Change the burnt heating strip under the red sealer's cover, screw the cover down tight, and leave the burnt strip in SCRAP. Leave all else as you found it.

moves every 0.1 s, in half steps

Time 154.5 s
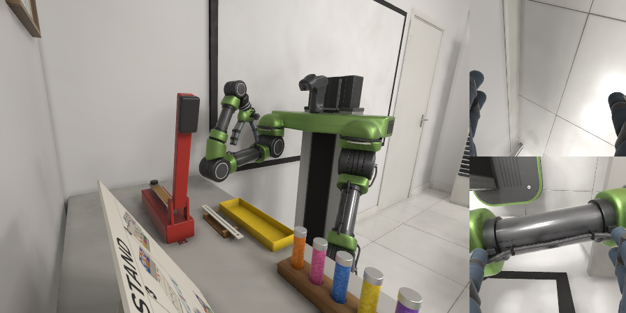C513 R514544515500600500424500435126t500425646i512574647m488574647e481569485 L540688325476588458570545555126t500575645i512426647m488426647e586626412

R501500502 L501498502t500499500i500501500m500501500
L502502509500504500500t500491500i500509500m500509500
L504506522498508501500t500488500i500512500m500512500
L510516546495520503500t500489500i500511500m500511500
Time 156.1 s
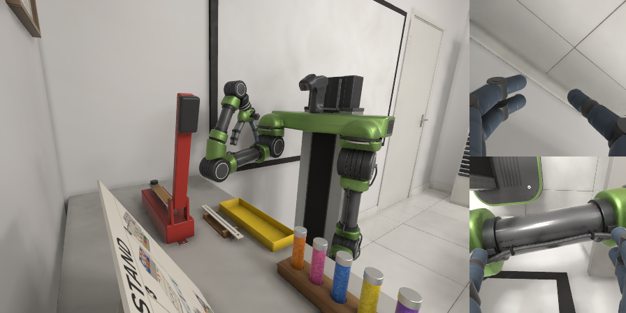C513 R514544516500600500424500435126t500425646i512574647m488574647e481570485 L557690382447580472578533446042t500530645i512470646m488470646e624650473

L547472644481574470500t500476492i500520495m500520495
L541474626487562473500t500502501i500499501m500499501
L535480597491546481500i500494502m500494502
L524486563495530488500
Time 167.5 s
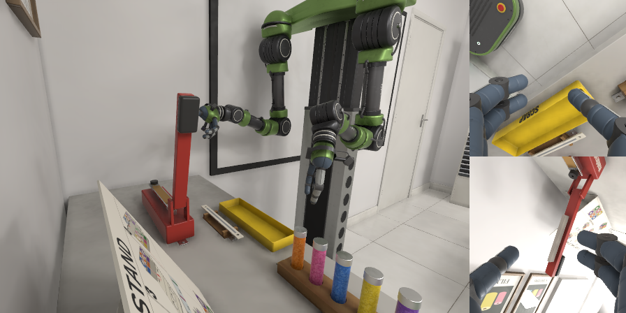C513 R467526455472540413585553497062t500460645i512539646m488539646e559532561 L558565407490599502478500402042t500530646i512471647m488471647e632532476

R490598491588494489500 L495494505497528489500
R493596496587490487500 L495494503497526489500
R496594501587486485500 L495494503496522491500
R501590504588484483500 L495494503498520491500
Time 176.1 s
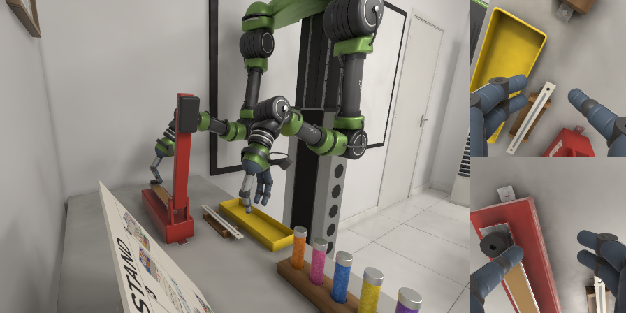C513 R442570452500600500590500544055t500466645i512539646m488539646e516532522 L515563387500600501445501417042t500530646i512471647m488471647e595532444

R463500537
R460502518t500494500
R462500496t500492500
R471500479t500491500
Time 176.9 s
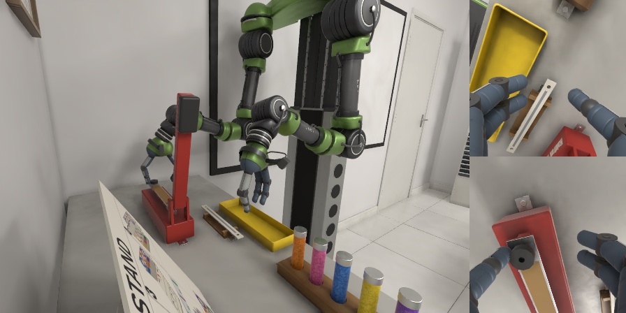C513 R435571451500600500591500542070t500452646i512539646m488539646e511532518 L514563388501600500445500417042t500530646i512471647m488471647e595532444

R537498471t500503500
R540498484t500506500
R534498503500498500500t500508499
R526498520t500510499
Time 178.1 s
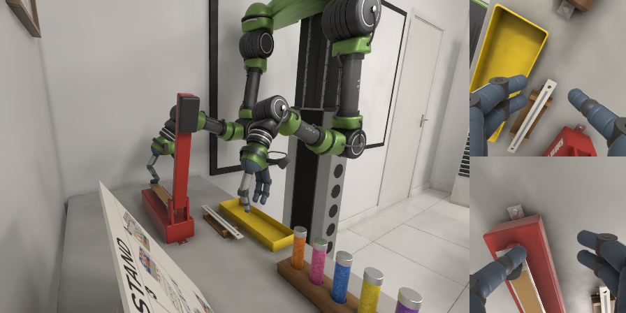C513 R436571456500600500590500543054t500468645i512539646m488539646e514532522 L514563388500600500445500417042t500530646i512471647m488471647e595532444

R479498465t500488501
R485498456t500487501
R495498459t500489501
Rt500496500
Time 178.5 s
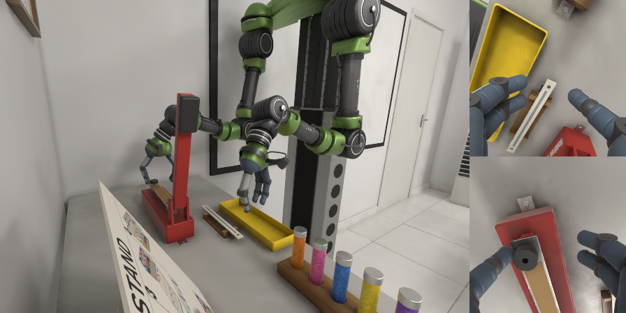C513 R434571451500600500591500542067t500454646i512539646m488539646e511532518 L514563388501600500445500417042t500530646i512471647m488471647e595532444

Rt500501500
Rt500504499
Rt500505500
hold
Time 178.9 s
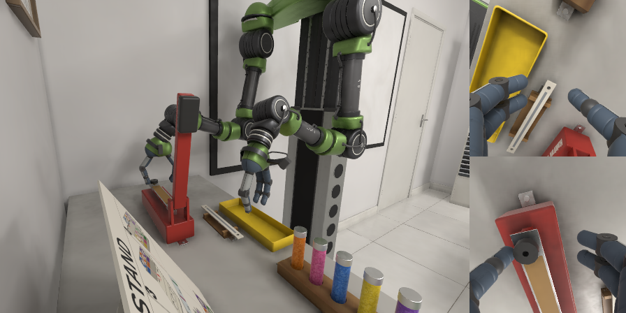C513 R434570450500600500590500543065t500456646i512539646m488539646e510531517 L515563388500600500445500417042t500530646i512471647m488471647e595532444

R502500501t500504500
R516498494t500505500
R533498486
R543498487
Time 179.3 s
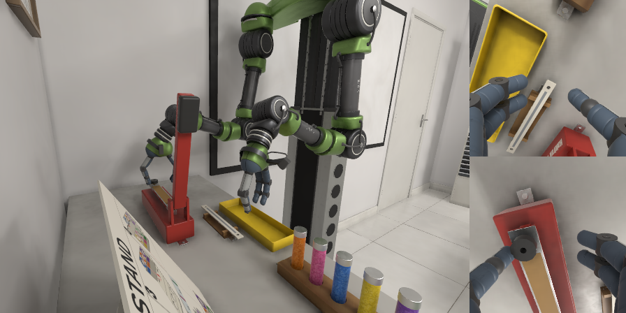C513 R436570448500600500590500543066t500456646i512539646m488539646e511531517 L514563388500600500445501417042t500530646i512471647m488471647e595532444

R546498492t500507499
R540498507t500509499
R533498524t500510499
R530498542t500509499
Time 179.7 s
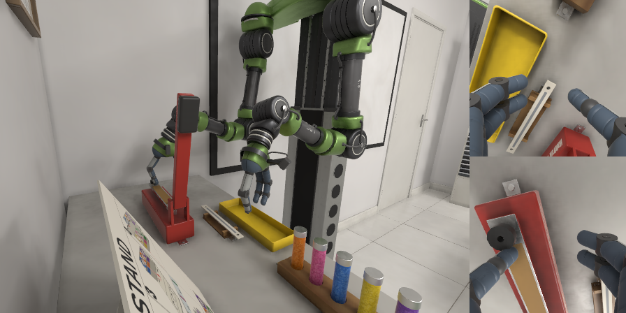C513 R441570448500600500590500544061t500461645i512539646m488539646e514532519 L515563388500600500445500417042t500530646i512471647m488471647e595532444

R526500557
R504500561t500503500
R480500557t500497501
R454498537t500495501
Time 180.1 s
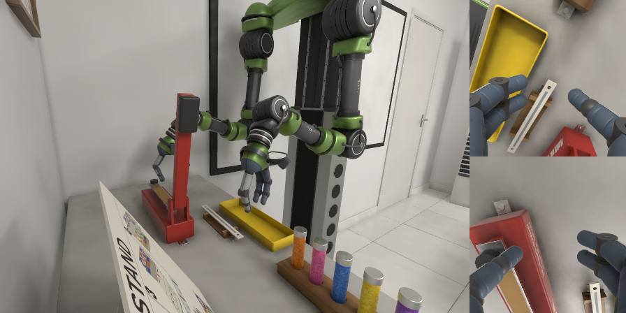C513 R442570457500600500590500543058t500464645i512539646m488539646e518533524 L514563388500600500445500417042t500530646i512471647m488471647e595532444

R441498517
R452498486
R469498464
R490498454
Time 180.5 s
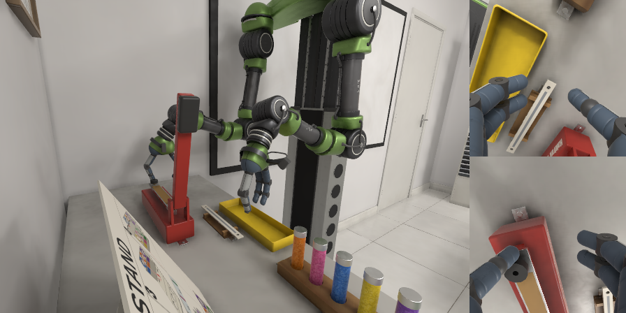C513 R435570456500600500590500543061t500461646i512539646m488539646e513532521 L514563388500600500445500417042t500530646i512471647m488471647e595532444

R503498453
R519498453
R533498457
R542498468
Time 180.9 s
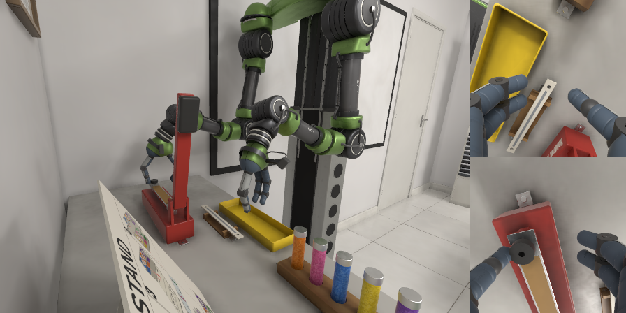C513 R436570449500600500591500542069t500453646i512539646m488539646e511532518 L514563388501600500445500417042t500530646i512471647m488471647e595532444

R541498480t500508499
R518500486t500510499
R489500489t500510499
R458500501t500508500
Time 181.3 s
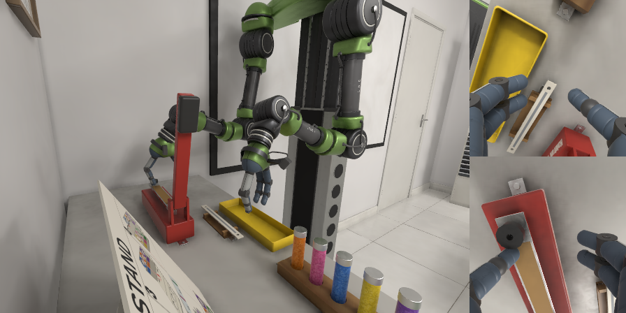C513 R438570446500600500590500543059t500463645i512539646m488539646e512532517 L515563388500600500445500417042t500530646i512471647m488471647e595532444

R442500513
R451500519
Rt500500501
Rt500497500
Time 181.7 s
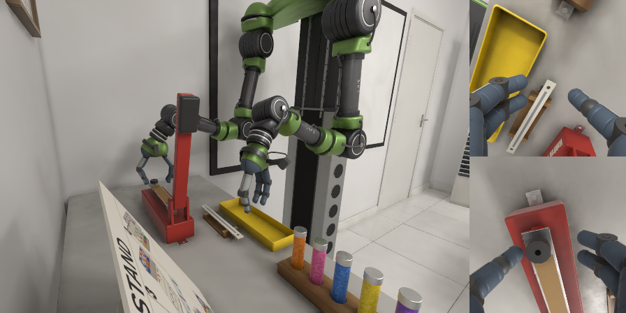C513 R431570448500600500590500543057t500464645i512539646m488539646e508531515 L514563388500600500445501417042t500530646i512471647m488471647e595532444

Rt500496500
Rt500496500
hold
R500500500500502500500t500504500i500496500m500496500
R498498499500514500500t500512500i500488500m500488500
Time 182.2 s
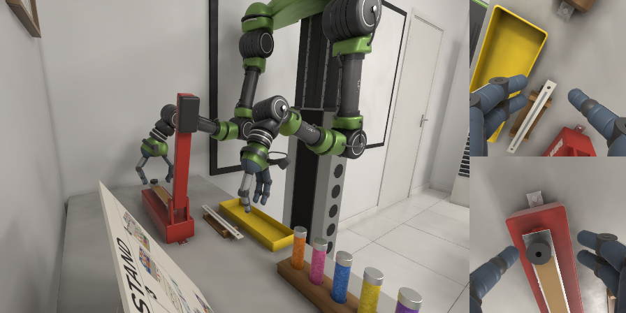C513 R431570449500600500590500543060t500461645i512538646m488538646e508531515 L514563388500600500445500417042t500530646i512471647m488471647e595532444

R496498499500530500500t500512500i500488500m500488500
R494498498499542502500t500512500i500488500m500488500
R492498498499546502500t500512500i500488500m500488500
R492498498499548502500t500499500i500488500m500488500
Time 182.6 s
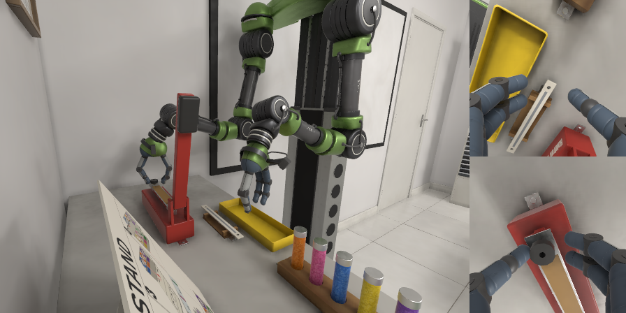C513 R430570448500600500596500527032t500475646i512524647m488524647e507530513 L514563388500600500445500417042t500530646i512471647m488471647e595532444

R492498498500550500500t500501499i500500499m500500499
R494498498500550500500t500505498i500500499m500500499
R492498498500548500500t500517495i500493497m500493497
R494498498500534500500t500502501i500498501m500498501
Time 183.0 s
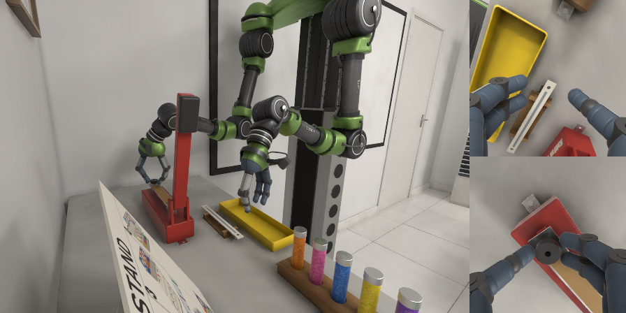C513 R429570448500600500600500501022t500480644i512519645m488519645e505529510 L514563388500600500445500417042t500530646i512471647m488471647e595532444

Rt500496501i500498501m500498501
Rt500501500m500499500
Rt500509497i500495498m500494498
Rt500515494i500490496m500490496
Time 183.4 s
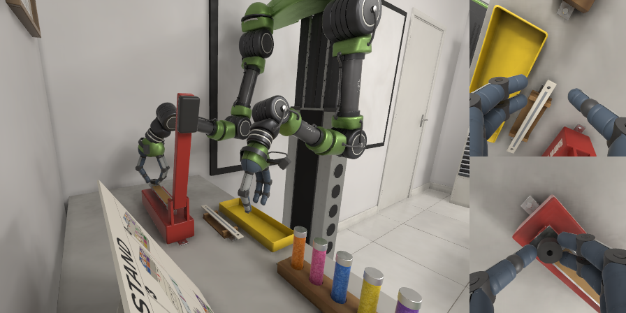C513 R428570448500600500600500493020t500481644i512518646m488518646e504529509 L514563388500600500445500417042t500530646i512471647m488471647e595532444

Rt500512495
Rt500512496i500490497m500490497
hold
R502494501
R502490501500498500500
R502488501500484500500
R502490501500468500500
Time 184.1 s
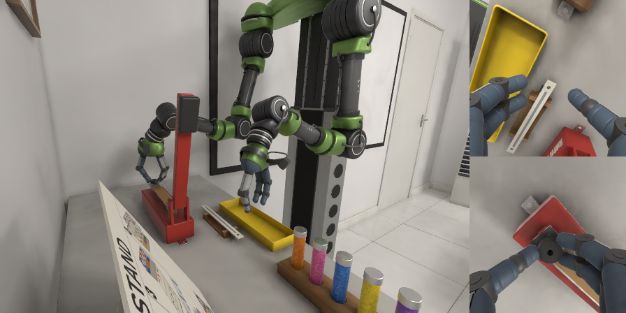C513 R428570448500600500600500494018t500483644i512518646m488518646e504529509 L514563388500600500445500417042t500530646i512471647m488471647e595532444

R502490501499454502500
R502490501499448502500
R502492501499444502500
R502492501500444500500
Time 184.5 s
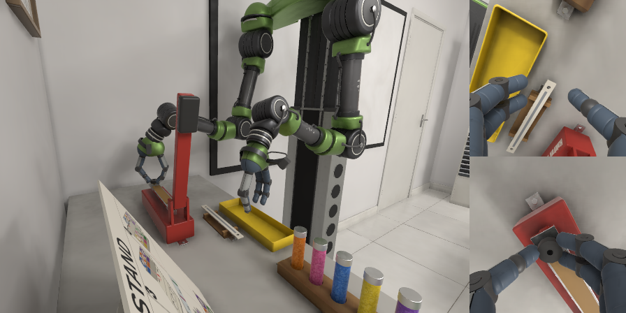C513 R428570448500600500598500519018t500483644i512517646m488518646e505530512 L514563388500600500445500417042t500530646i512471647m488471647e595532444

R502492499500444500500
R502490499500446500500
R502478501498460501500
R505466504
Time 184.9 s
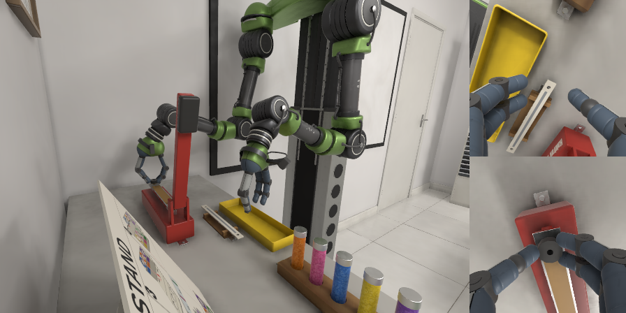C513 R428570447500600501589500545018t500483644i512517646m488518646e506530513 L514563388500600500445500417042t500530646i512471647m488471647e595532444

R523462515498492499500
R547474532500502500500
R576498555501510498500t500505499i500494498m500494498
R595514568500512500500t500490505i500506503m500506503
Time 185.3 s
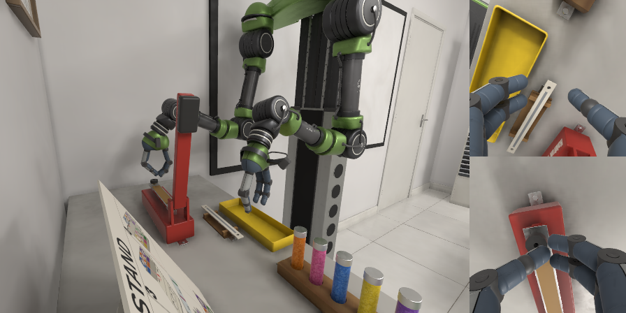C513 R433565451500600500588500547000t500495640i512508643m488508643e510531517 L514563388500600500445500417042t500530646i512471647m488471647e595532444

R579518560500510500500
R551512539
R522506517
hold
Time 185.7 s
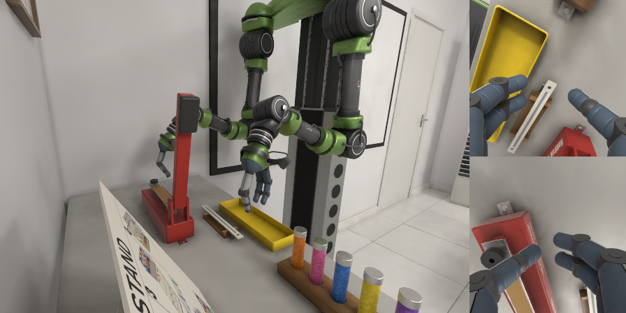C513 R443567458499600500590501544013t500484645i512515646m488515646e518533525 L515563388500600500445500417042t500530646i512471647m488471647e595532444

hold
hold
hold
R498488499500506500500t500498500i500503500m500502500
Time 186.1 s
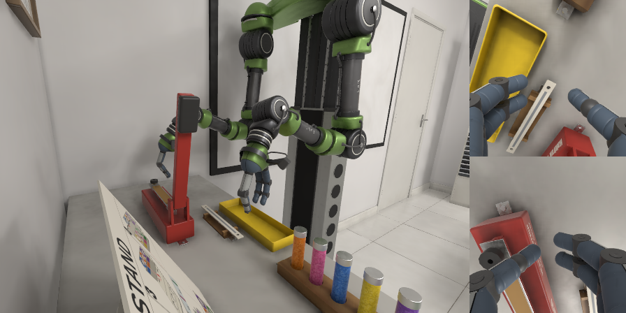C513 R443567458500600500590500543014t500484645i512515646m488515646e518533525 L514563388500600500445500417042t500530646i512471647m488471647e595532444

R493478496500514500500t500489500i500511500m500511500
R484478489500526500500
R477484485500536500500
R474492482500544500500
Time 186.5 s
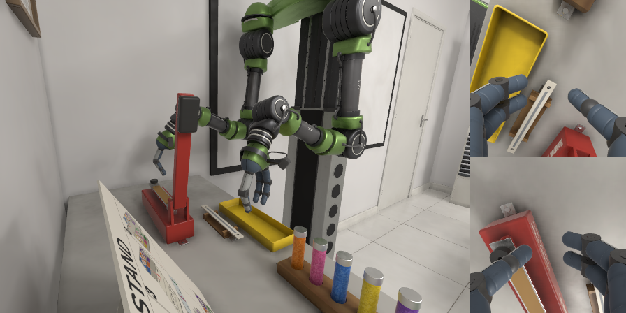C513 R441565456500600500594500534034t500474645i512524646m488524646e516533522 L514563388500600500445500417042t500530646i512471647m488471647e595532444

R472496482500548500500
R472498482500548500500
R470498481500548500500
R470498481500548500500
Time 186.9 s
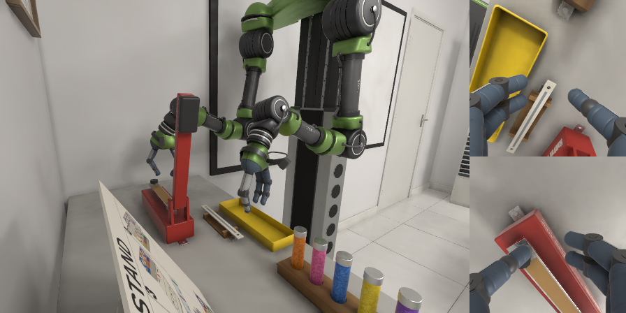C513 R437565454500600500600500510036t500473645i512526646m488526646e511531517 L514563388500600500445500417042t500530646i512471647m488471647e595532444

R471498479500548500500
R472498480502548501500
R472498480502548501500
R472498482502548501500
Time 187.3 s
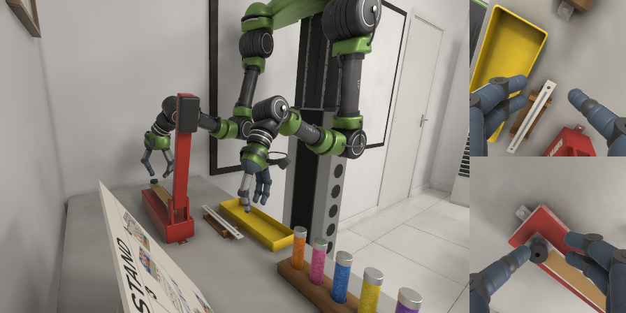C513 R432565450500600500599500485036t500473645i512526646m488526646e506529510 L514563388500600500445500417042t500530646i512471647m488471647e595532444

R471498484499546502500
R480498488499534502500
hold
hold
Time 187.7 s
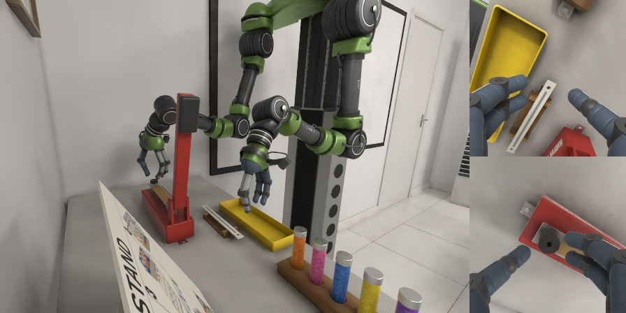C513 R428565448500600500594500465036t500473645i512526646m488526646e502527505 L514563388500600500445500417042t500530646i512471647m488471647e595532444

hold
hold
hold
R500510500
R500522500
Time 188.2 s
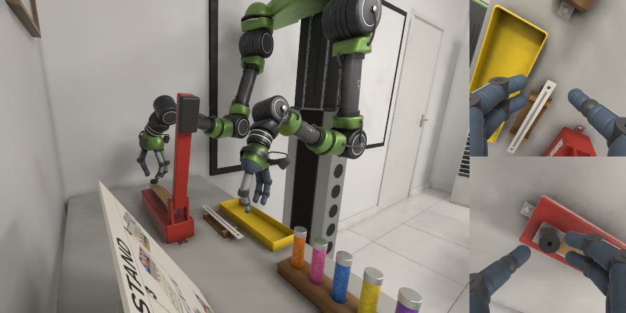C513 R428565448500600500593500464036t500473645i512526646m488526646e501527505 L514563388500600500445500417042t500530646i512471647m488471647e595532444

R500530500
R501534502
R501524502
hold
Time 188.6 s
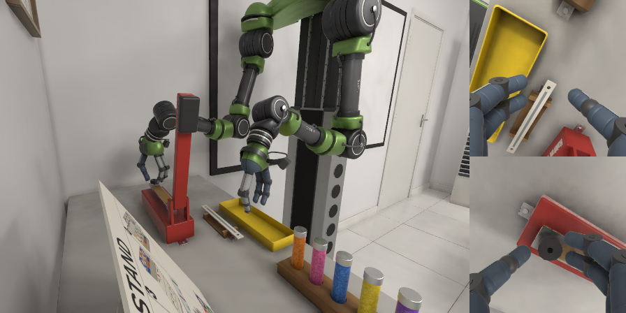C513 R428569448500600500593500464036t500473645i512526646m488526646e502527505 L514563388500600500445500417042t500530646i512471647m488471647e595532444

hold
hold
hold
Rt500502500i500498500m500498500
R502500501501502498500t500504500
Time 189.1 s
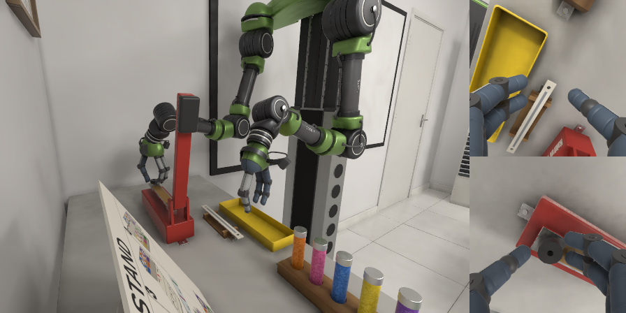C513 R428570448500600500593500464034t500474645i512525646m488525646e502527506 L514563388500600500445500417042t500530646i512471647m488471647e595532444

Rt500502500
R500498500500500500500t500504499i500497499m500497499
R499498502500498500500t500499500i500499500m500499500
Rt500499500
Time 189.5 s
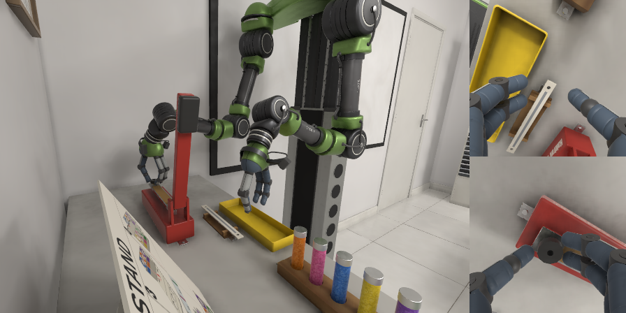C513 R428570448500600500593500464030t500476645i512523646m488523646e502527505 L514563388500600500445500417042t500530646i512471647m488471647e595532444

R501498502i500501501
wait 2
R502498501500502500500t500504501i500495500m500496501
hold
Rt500504500i500495500m500495500
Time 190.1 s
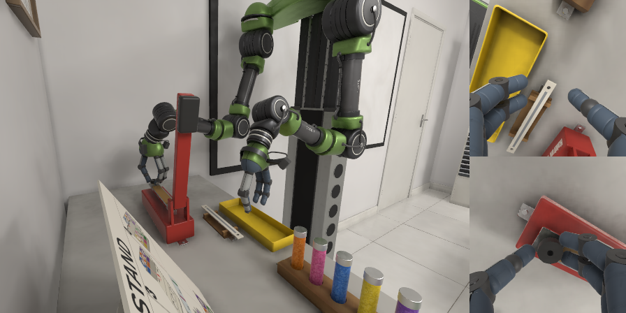C513 R428570448500600500593500464025t500479646i512520647m488520647e502527505 L514563388500600500445500417042t500530646i512471647m488471647e595532444

R501500502500500500500t500506500i500495500m500494500
R501500502500498500500t500503499i500498499m500497499
R501498502t500507497i500495498m500494498
R501494502t500511495i500491496m500490496
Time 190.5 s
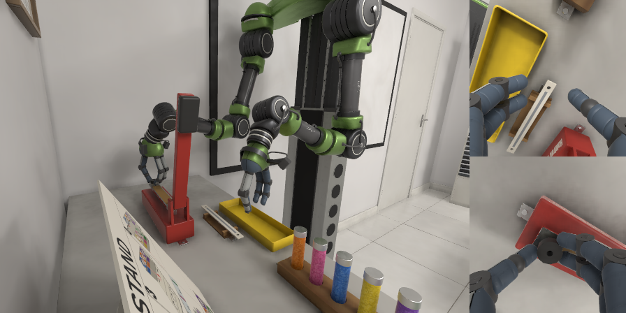C513 R428570448500600500593500464019t500482645i512518646m488518647e502527505 L514563388500600500445500417042t500530646i512471647m488471647e595532444

R499490502500498500500t500514494i500490496m500488495
R501488502500484500500t500513495m500489496
R502488501499468502500i500490497m500488496
R502490501498454501500
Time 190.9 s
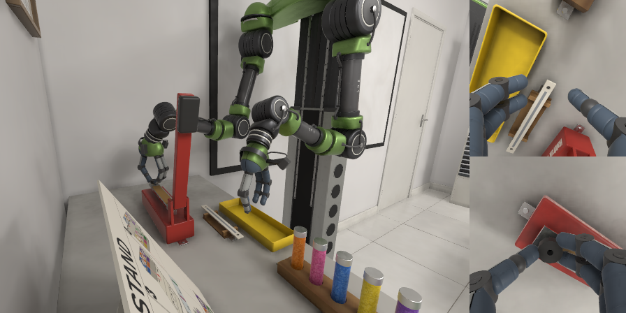C513 R428570448500600501596500473018t500483644i512517646m488518647e502528506 L514563388500600500445501417042t500530646i512471647m488471647e595532444

R502490501498448501500i500489497
R500490500498444499500
R500492500500444500500
R500492500500444500500
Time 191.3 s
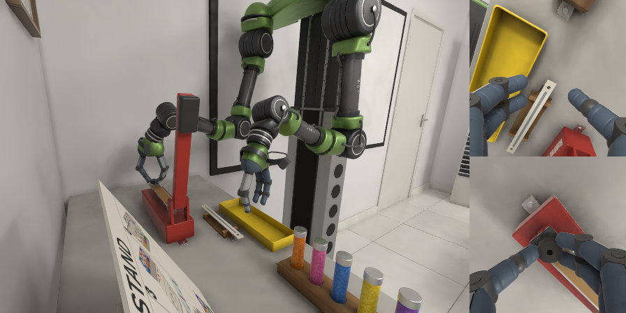C513 R428570448501600501600499501018t500483644i512517647m488518647e504529509 L514563388500600500445500417042t500530646i512471647m488471647e595532444

R502492501499444502500
R502492501498444501500
R502492501498444501500
R502492501498444499500
